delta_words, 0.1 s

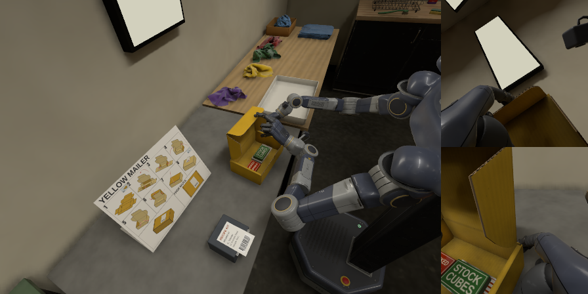R 167 779 803, -25 75 -61, -91 3 42, 96, tips 15 -12 123, 23 107 124, 7 107 125, -10 40 66, -22 39 59. L 132 633 721, -78 29 56, 24 96 -16, 96, tips 15 12 123, 23 -105 125, 6 -105 125, -10 -41 66, -21 -39 60. Base. Camera 834, -6 72 69, 100 8 0

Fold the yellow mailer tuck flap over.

R near 1 tipaway 0t500499500i501497501m500500500l500500500 L right 3 down 25 near 2 tipleft 1 close 4t500500500i499516504m500504501r500500500l500500500 B500500500
